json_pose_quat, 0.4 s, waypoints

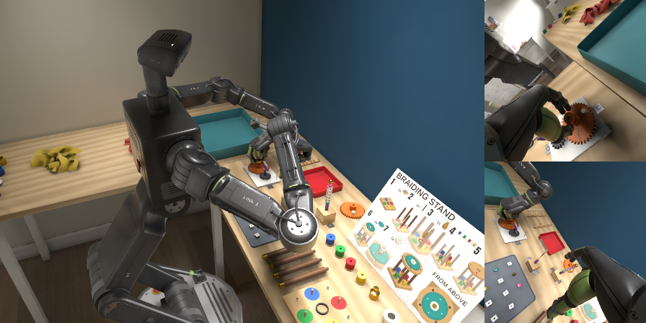R 386 -178 278, 1 0 -100, 90 44 1, 96, tips 15 -12 123, 23 106 124, 6 106 125, -10 40 66, -21 39 60. L 454 181 70, -1 0 -100, 98 -18 -1, 24, tips 13 -26 124, 23 -65 125, 6 -66 125, -10 -43 56, -22 -42 51. Base. Camera -183 -1013 983, 35 75 -57, 90 -43 -1
{"right": {"position": [0.386, -0.178, 0.278], "rotation": [0.003, 0.527, 0.850, 0.004], "gripper": 0.096, "thumb": [0.015, -0.012, 0.123], "index": [0.023, 0.106, 0.124], "middle": [0.006, 0.106, 0.125], "ring": [-0.010, 0.040, 0.066], "little": [-0.021, 0.039, 0.060]}, "left": {"position": [0.454, 0.181, 0.070], "rotation": [0.003, -0.768, -0.641, 0.004], "gripper": 0.024, "thumb": [0.013, -0.026, 0.124], "index": [0.023, -0.065, 0.125], "middle": [0.006, -0.066, 0.125], "ring": [-0.010, -0.043, 0.056], "little": [-0.022, -0.042, 0.051]}, "base": [0.000, 0.000, 0.000]}

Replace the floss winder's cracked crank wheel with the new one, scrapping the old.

{"right": {"position": [0.386, -0.178, 0.279]}, "left": {"position": [0.454, 0.182, 0.070], "rotation": [0.001, -0.976, -0.218, 0.006], "gripper": 0.027, "thumb": [0.014, -0.025, 0.125], "index": [0.023, -0.067, 0.125], "middle": [0.006, -0.067, 0.125], "ring": [-0.010, -0.041, 0.060], "little": [-0.022, -0.040, 0.055]}}
